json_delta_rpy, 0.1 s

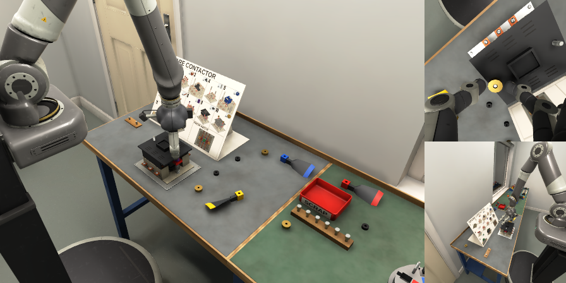R 411 -121 120, 0 0 -100, 58 81 0, 31, tips 0 -29 176, 30 125 157, 0 26 178, -30 122 159. Base. Camera -90 -890 831, 52 60 -60, 75 -66 -1

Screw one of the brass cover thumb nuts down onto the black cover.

{}
